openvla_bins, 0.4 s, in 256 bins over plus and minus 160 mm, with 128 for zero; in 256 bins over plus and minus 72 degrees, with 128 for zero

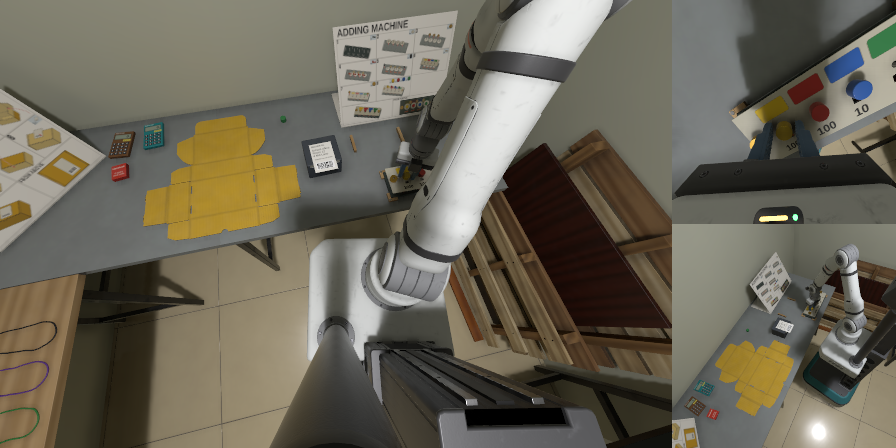R 240 -167 755, 0 37 93, 96 25 -9, 31. Base. Camera 696, 0 -36 -93

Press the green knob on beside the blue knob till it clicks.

121 117 111 128 128 126 72 128 128 128
